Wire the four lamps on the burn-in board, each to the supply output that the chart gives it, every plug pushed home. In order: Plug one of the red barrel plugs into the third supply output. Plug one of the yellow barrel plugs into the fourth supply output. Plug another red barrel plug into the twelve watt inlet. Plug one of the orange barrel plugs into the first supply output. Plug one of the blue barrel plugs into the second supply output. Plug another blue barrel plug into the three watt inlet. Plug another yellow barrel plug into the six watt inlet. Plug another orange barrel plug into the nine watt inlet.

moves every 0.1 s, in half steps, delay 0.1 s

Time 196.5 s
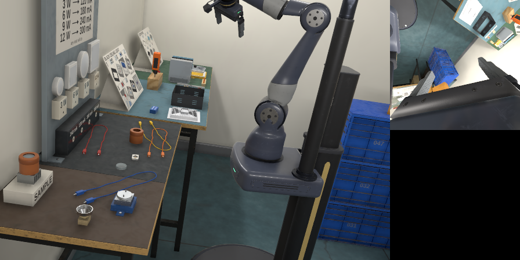C521 R538542657524578558428474564110e603515598

hold
B501495502
B505484508
B509468515
B513456520
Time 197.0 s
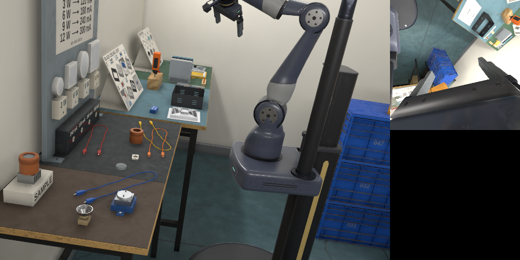C521 R535541662523577559426474562110e600515605

B514450523
B514450524
B513455522
R500500500 B510467516
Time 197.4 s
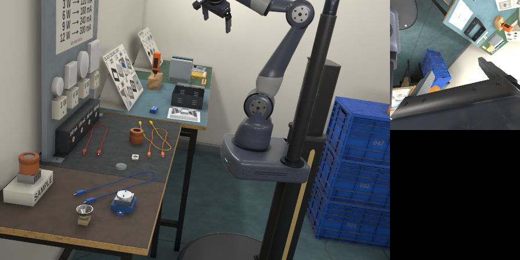C521 R524542679519578560422474557110e593515625

B506481509
hold
hold
hold
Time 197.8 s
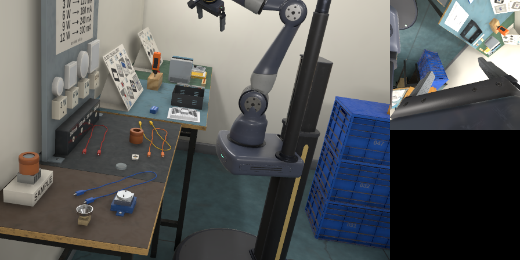C521 R521542682518578561421474556110e591515630

hold
hold
hold
hold
R500504500
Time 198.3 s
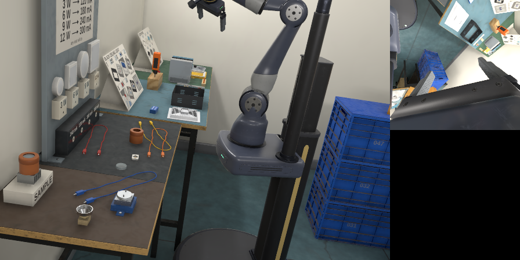C521 R521542682518578561421474556110e591515630

R500514500e500514500
R500528502e500532500
R498542502e500542500
R498554500e502544500
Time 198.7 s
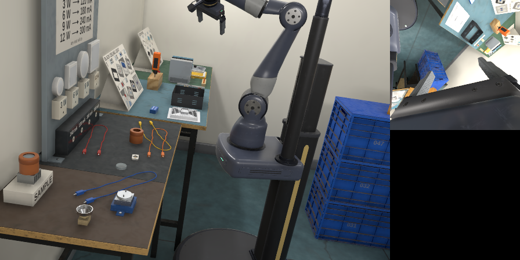C521 R521548682518578561421474556110e591521630

R500552500e502542500
R500542500e502540500
R500536500e500538500
R500540500e500540500
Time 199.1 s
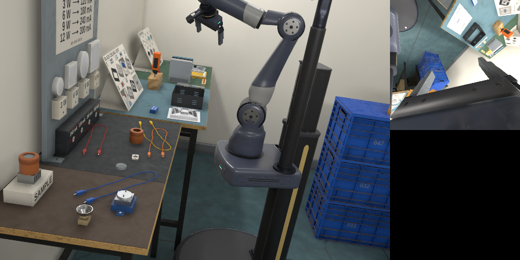C521 R521557682518578561421474556110e591528630

R500540502e500542500
R500540502e498542500
R500536500e498540500
R498530500e498540500
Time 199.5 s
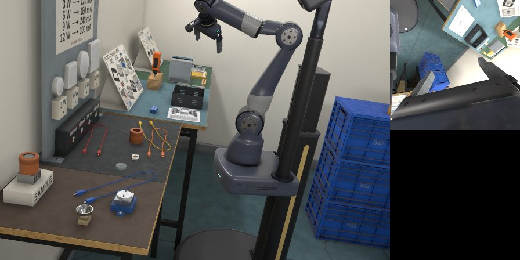C521 R521566682518578560421474556110e591539630

R498516500e496528501
R500506502
hold
hold
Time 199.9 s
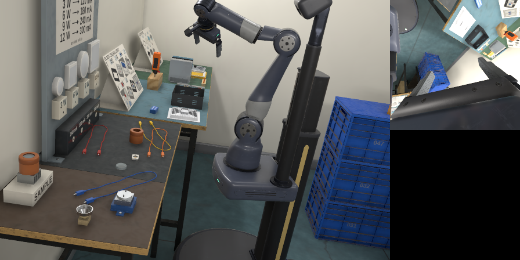C521 R521568682518578561421474556110e591542630

hold
R498502498500500500460
R493506497498498500460
R487512492496496501460
R469526483490492504460
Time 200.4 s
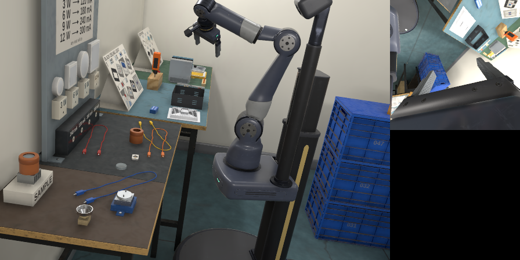C521 R520569681517578560421475556094e591542630

R449544470485486506460
R433558460479480507460
R426564455477478508460
R419568450475478508463
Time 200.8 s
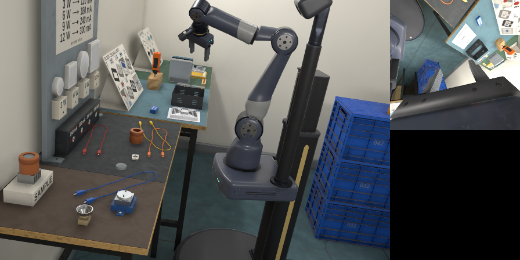C521 R511578676509584553417477551062e588541631

R421568450473478508500
R421566450473478506500
R421566450473478506500
R423566450473480506500
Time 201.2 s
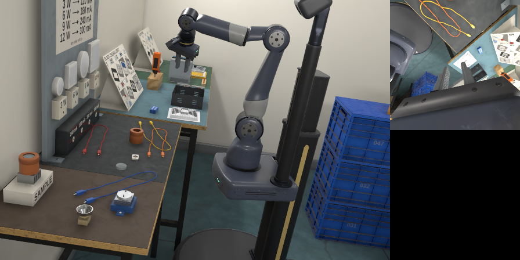C521 R491594663496594534410482539025e576540633

R423566450473480506500
R423566450472478504500
R423566448472478502500
R423566448472480502500
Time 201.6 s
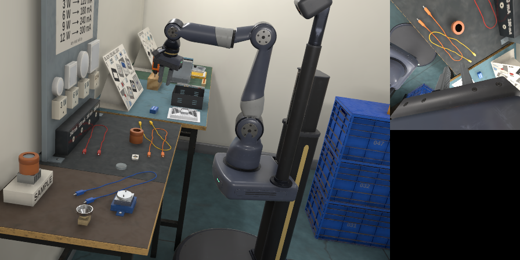C521 R475608652490599514405487528025e562541635

R423566450472480502500
R423566450472480502500
R425564449472480500500
R427562449474480500500
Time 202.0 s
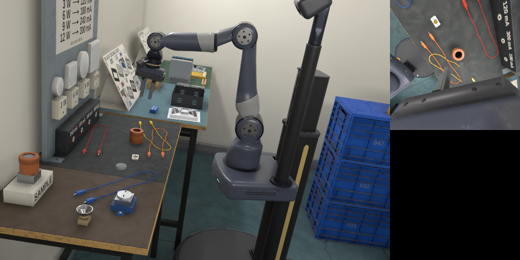C521 R459623640490599492402491517025e544545637

R427562449473482498500
R427562449471482499500
R427562449471482497500
R429562451473482496500
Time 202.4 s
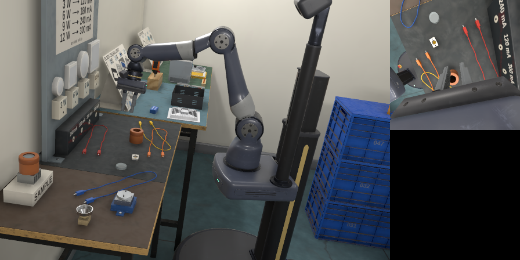C521 R443636629494596472400495504025e524554639

R431566448473484496500
R439568451477486496500
R448572456479486497500
R466568465486490498500
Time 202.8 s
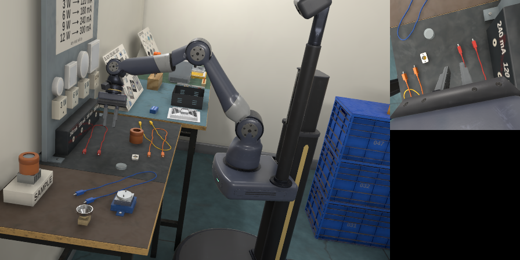C521 R429651618503589455400500493025e504571639

R482554477492496499500
R494528487
R499510496
hold
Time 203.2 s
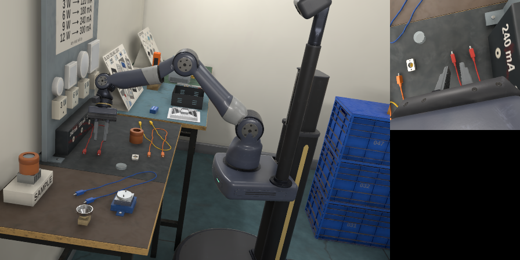C521 R425661613505586450401500490025e500576638

hold
hold
hold
R502498502
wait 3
R504500499
R503502495
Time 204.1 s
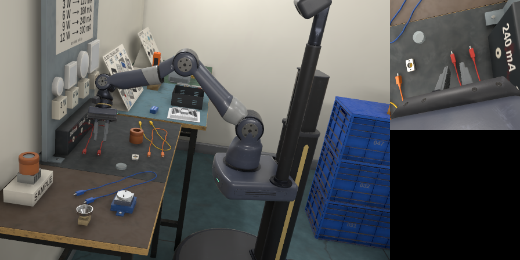C521 R425661613505586450401500490025e500576638

R503504491
R503506491
R505506491
R503504491
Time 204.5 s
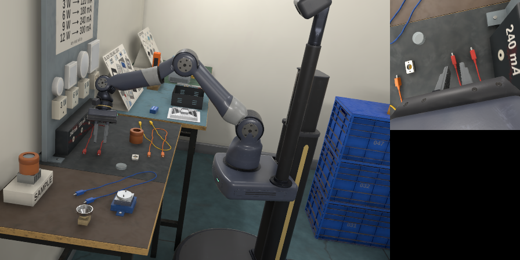C521 R426663611505586450401500490025e500576637

R503504493
R503506493
R505506491
R505506491
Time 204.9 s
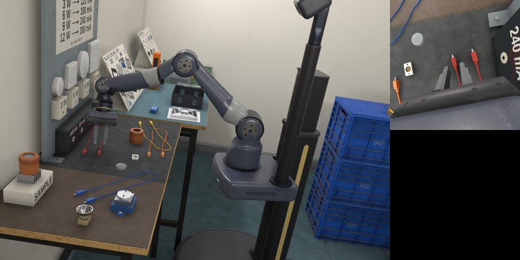C521 R426664610505586450401500490025e499576637

R503506491
R503506491
R503506491
R503504491
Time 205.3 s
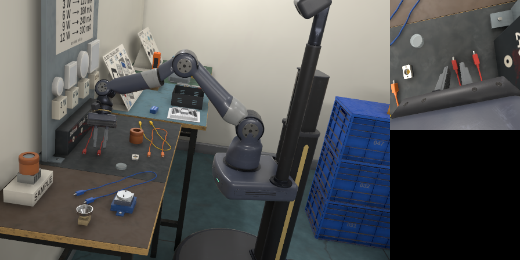C521 R426666608505586450401500490025e499577636

R503506493
R503508495
R502510500
R502510502
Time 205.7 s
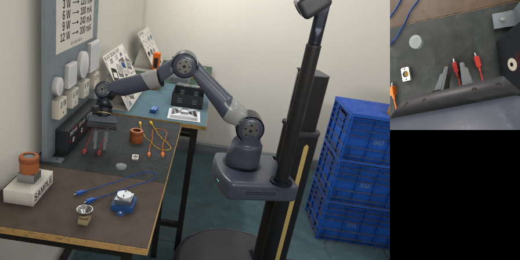C521 R427668606505586450401500490025e499577635

R502510502
R502510500
R502510500
R502510502
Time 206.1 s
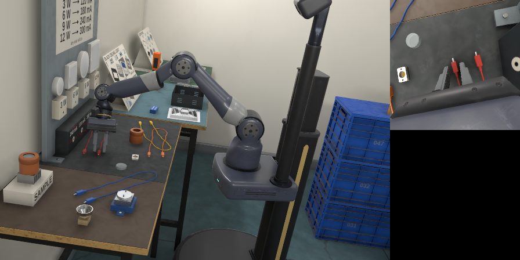C521 R427670606505586450401500490026e498578635

R502510502
R502498502
hold
hold
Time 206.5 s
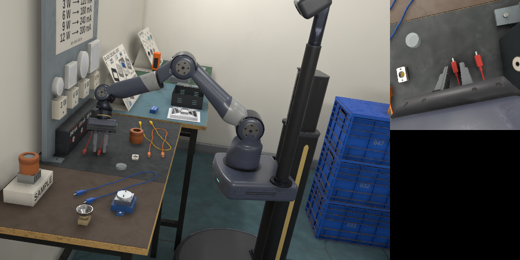C521 R427670606505586450401500490026e498578635

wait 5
R500496500
hold
hold
hold
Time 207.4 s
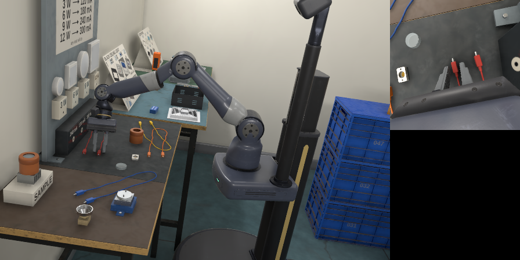C521 R427670606505586450401500490025e498578635

R502500502500500500474
hold
hold
hold
hold
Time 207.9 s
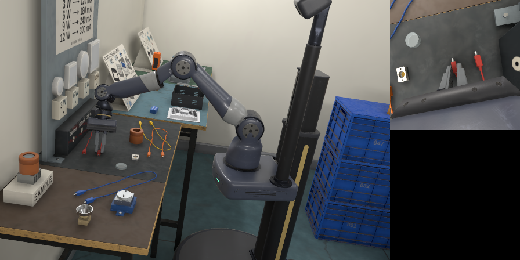C521 R427670606505587450401500490011e498578635

hold
R502484502500502500500
R501460508
R501442518500510500500
R499434531500524500500
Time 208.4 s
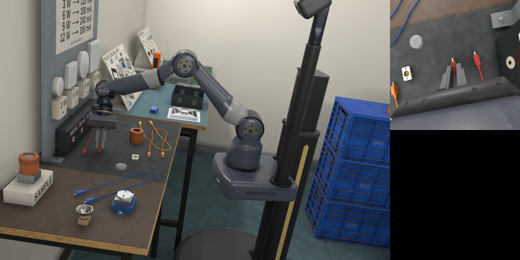C521 R427663608503587450400500494011e501575636

R498442537500534500500
R498456539500536500500
R500474536500536500500
R498482537500536500500
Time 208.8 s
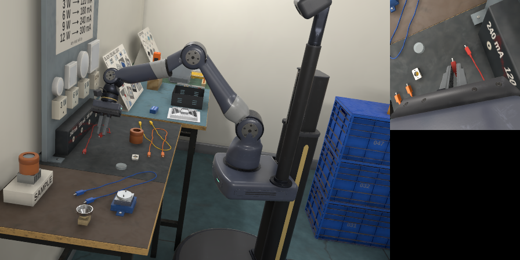C521 R426653616490587451402500520011e508567639

R498486537500536500500
R499490535500538500500
R499494535500538500500
R500494536500536502500
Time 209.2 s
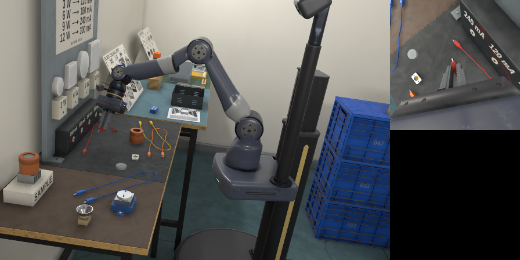C521 R425651624477586455411501546011e513562641

R499496535500536502500
R499498535500538500500
R500500536500536500500
R500498536502536500500
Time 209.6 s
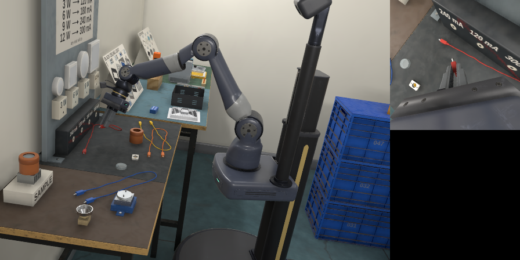C521 R425651632465586463427500569011e518559642

R502498536502536500500
R500498536500538500500
R500500536500536500500
R500500536500536500500
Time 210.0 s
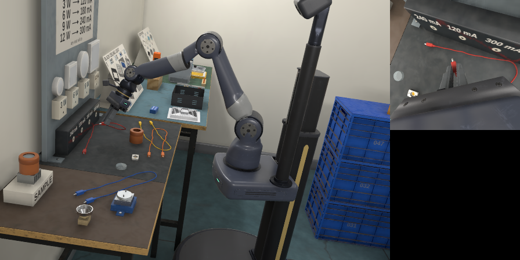C521 R424651640457587474449500586011e521556643

R500500538500538500500
R496502537500538502500
R494506537502536502500
R490508538502536500500
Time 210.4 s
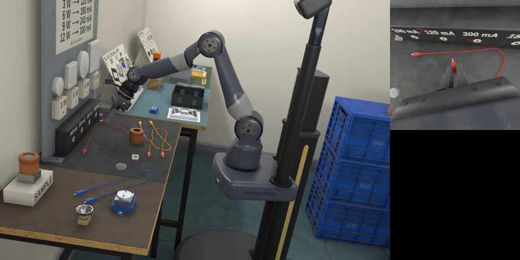C521 R423652648451586487475500597011e522556643

R480514538500536500500
R468522540500538500500
R461528535500532500500
R459530521500518500500
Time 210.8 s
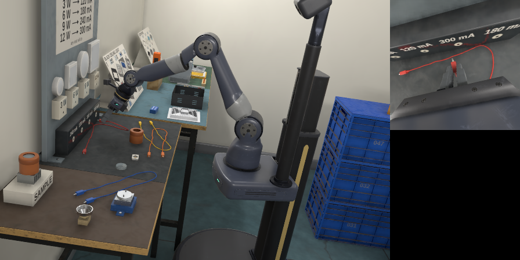C521 R417657656450587500500500600011e516560644

R467524509500508500500
R484510503
hold
R502496502500500502500
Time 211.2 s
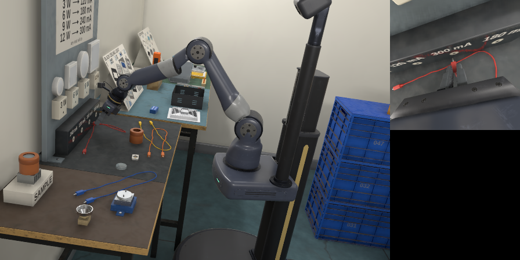C521 R412660657450587502504500600011e512564644

R502498502
hold
R500498502
R499498506
R495498509
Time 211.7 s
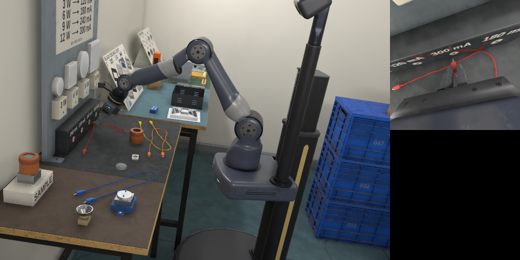C521 R412660657450586502504500600011e512564644

R495498509
R493498505
R490498504
R490498502
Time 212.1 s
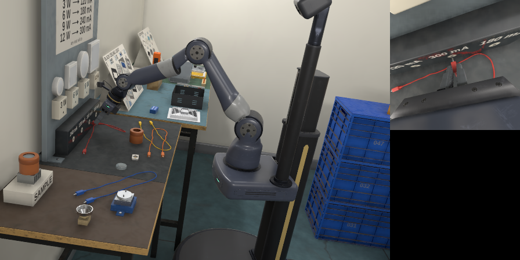C521 R410660659450586502504500600011e511565645

R490498500
R488496500
R488496500
R484496501
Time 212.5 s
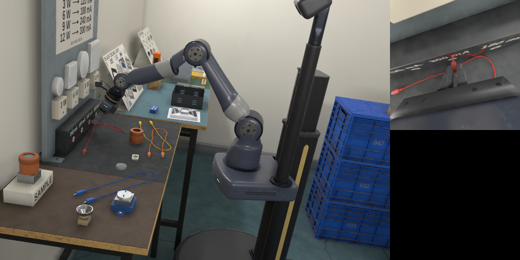C521 R409660659451587502504500600011e509566645

R482498501
R478498502
R480496501
R478496502
